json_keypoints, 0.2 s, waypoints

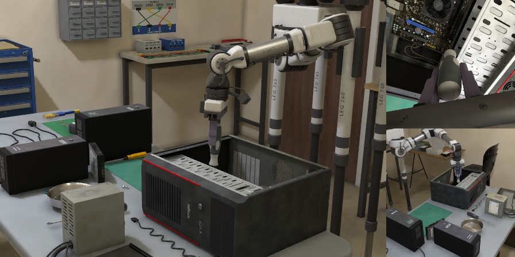R 742 132 240, 7 0 -100, 82 57 6, 31. Base. Camera 1837 1256 731, -64 -71 -28, -75 67 1
{"arm": {"points": [733.8, 131.9, 360.2, 721.1, 117.5, 239.0, 762.9, 146.5, 241.9]}, "base": [0.0, 0.0, 0.000]}

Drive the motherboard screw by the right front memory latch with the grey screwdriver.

{"arm": {"points": [734.2, 132.3, 360.8, 727.3, 118.0, 240.0, 757.7, 146.5, 242.1]}, "base": [0.0, 0.5, 0.000]}
